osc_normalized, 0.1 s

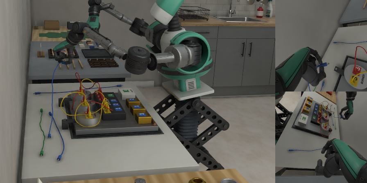R 400 -371 266, -14 -16 -98, 36 91 -20, 12, tips 18 28 107, 18 66 108, 6 44 75, -10 40 66, -21 39 60. L 616 2 214, -1 -6 -100, -79 61 -3, 1, tips 18 -34 106, 20 -56 108, 7 -45 63, -10 -43 56, -22 -42 51. Base. Camera 766 1971 680, -24 -93 -29, -97 24 4

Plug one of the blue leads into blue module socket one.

[0.000, 0.000, 0.000, 0.000, 0.000, 0.000, 0.74, 0.000, 0.000, 0.000, 0.000, 0.000, 0.000, 0.000, 0.000, 0.000, 0.000, 0.000, 0.000, 0.000, 0.000, 0.000, -0.101, 0.113, 0.065, 0.068, -0.070, -0.132, 0.99, 0.000, 0.000, 0.000, 0.000, 0.000, 0.000, 0.000, 0.000, 0.000, 0.000, 0.000, 0.000, 0.000, 0.000, 0.000, 0.000, 0.000, 0.000]
